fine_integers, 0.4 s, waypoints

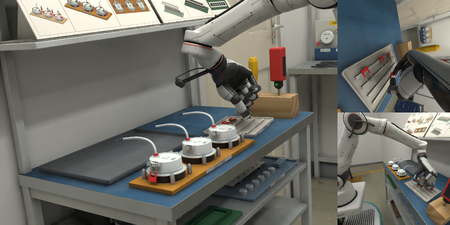R 601 -137 32, -52 -19 -83, 50 -86 -12, 3, tips 24 48 154, 26 81 157, 9 63 92, -14 58 82, -31 59 74. Base. Camera -223 966 372, 72 -66 -22, -69 -72 -9
60132,-13735,3220,28521,8340,-9037,281,2430,4784,15423,2579,8087,15678,916,6303,9183,-1423,5813,8234,-3067,5859,7443,0,0,0

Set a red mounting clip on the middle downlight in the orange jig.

58839,-8835,4807,29363,11989,-6385,0,2520,5487,15180,2683,7435,15374,914,6335,9074,-1428,6122,7936,-3044,5914,7301,-9,10,-2
